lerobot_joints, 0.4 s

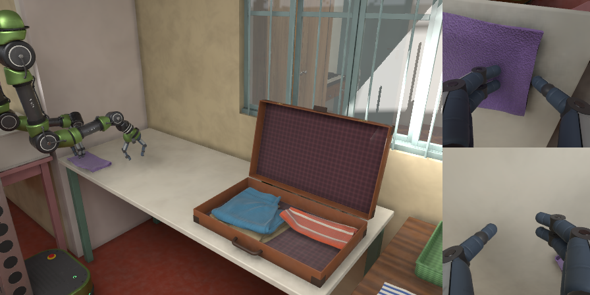R joints 5 0 99 -14 -58 -157, 538 -285 901, 6 0 -100, -91 42 -6, 54, tips 0 -36 146, 12 35 147, -12 35 147. L joints -12 2 82 -33 -92 -76, 457 188 802, 0 -10 -99, 0 99 -10, 43, tips 0 31 145, 12 -29 146, -12 -30 147. Torso joints 739. Base. Camera -509 -1820 1699, 69 61 -39, 66 -75 -2
{"right_j1.pos": 5.3, "right_j2.pos": -0.3, "right_j3.pos": 99.1, "right_j4.pos": -14.1, "right_j5.pos": -57.7, "right_j6.pos": -157.0, "right_grip.pos": 43, "right_thumb_x.pos": 0.0, "right_thumb_y.pos": -36.3, "right_thumb_z.pos": 145.6, "right_index_x.pos": 11.5, "right_index_y.pos": 34.9, "right_index_z.pos": 146.5, "right_middle_x.pos": -11.5, "right_middle_y.pos": 35.1, "right_middle_z.pos": 146.7, "left_j1.pos": -12.1, "left_j2.pos": 1.6, "left_j3.pos": 82.1, "left_j4.pos": -33.4, "left_j5.pos": -91.5, "left_j6.pos": -76.2, "left_grip.pos": 34, "left_thumb_x.pos": 0.0, "left_thumb_y.pos": 31.0, "left_thumb_z.pos": 145.3, "left_index_x.pos": 11.5, "left_index_y.pos": -29.4, "left_index_z.pos": 146.5, "left_middle_x.pos": -11.5, "left_middle_y.pos": -29.8, "left_middle_z.pos": 146.5, "t1.pos": 738.8, "forward.pos": 0.0, "left.pos": 0.0, "turn_left.pos": 0.0}

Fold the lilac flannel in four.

{"right_j1.pos": 5.3, "right_j2.pos": -0.3, "right_j3.pos": 99.1, "right_j4.pos": -14.1, "right_j5.pos": -57.7, "right_j6.pos": -157.0, "right_grip.pos": 43, "right_thumb_x.pos": 0.0, "right_thumb_y.pos": -36.6, "right_thumb_z.pos": 145.6, "right_index_x.pos": 11.5, "right_index_y.pos": 35.3, "right_index_z.pos": 146.6, "right_middle_x.pos": -11.5, "right_middle_y.pos": 35.5, "right_middle_z.pos": 146.8, "left_j1.pos": -12.5, "left_j2.pos": 1.9, "left_j3.pos": 81.4, "left_j4.pos": -33.3, "left_j5.pos": -91.4, "left_j6.pos": -75.7, "left_grip.pos": 8, "left_thumb_x.pos": 0.0, "left_thumb_y.pos": 9.4, "left_thumb_z.pos": 138.3, "left_index_x.pos": 11.5, "left_index_y.pos": -12.9, "left_index_z.pos": 142.5, "left_middle_x.pos": -11.5, "left_middle_y.pos": -12.3, "left_middle_z.pos": 142.5, "t1.pos": 738.8, "forward.pos": 0.0, "left.pos": 0.0, "turn_left.pos": 0.0}
